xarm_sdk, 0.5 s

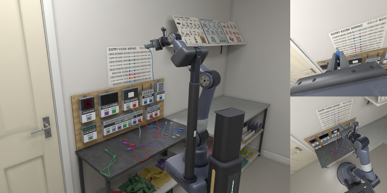R 460 127 766, 91 33 -23, 34 -94 -1, 11. Base. Camera -828 842 820, 85 -46 -27, -48 -88 0
arm.set_servo_cartesian([459.7, 127.1, 766.2, -177.8, -76.8, 17.8])
arm.set_gripper_position(82)
base.move(0.0, 0.0, 0.0)

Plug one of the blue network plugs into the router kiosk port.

arm.set_servo_cartesian([459.8, 127.1, 766.3, -177.7, -76.8, 17.7])
arm.set_gripper_position(0)
